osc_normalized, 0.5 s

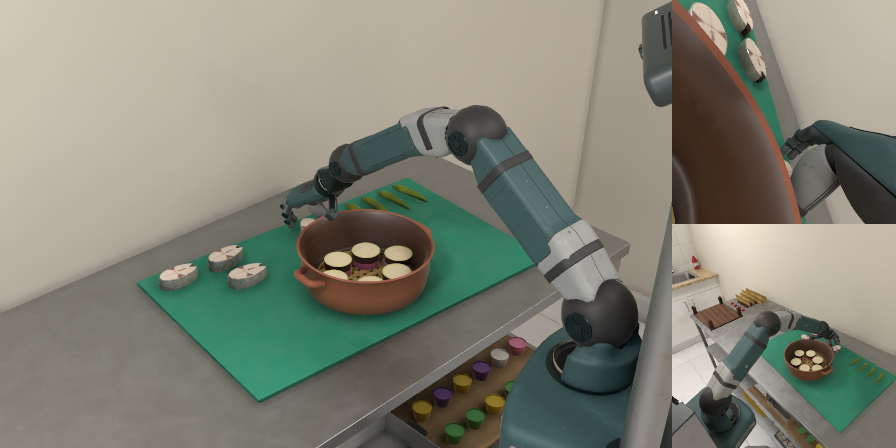R 731 -233 39, 3 -33 -94, 100 9 0, 73, tips 16 3 125, 21 91 125, 4 91 125. Base. Camera -178 1218 1080, 43 -74 -52, -86 -50 0

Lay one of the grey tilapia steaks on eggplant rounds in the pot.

[0.002, -0.001, -0.043, 0.000, 0.000, 0.000, -0.19, 0.001, 0.039, 0.000, -0.001, -0.053, 0.000, 0.001, -0.053, 0.000, 0.000, 0.000, 0.000]
